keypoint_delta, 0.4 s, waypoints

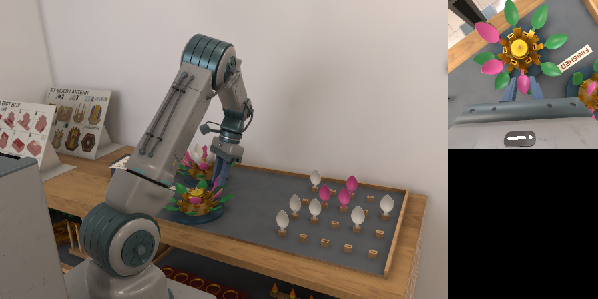R -43 480 1085, -30 94 -15, -50 -2 86, 26. Base. Camera 568, -2 33 94, 100 5 0

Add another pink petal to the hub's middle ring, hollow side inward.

R494509495497499505502499497 B500500500
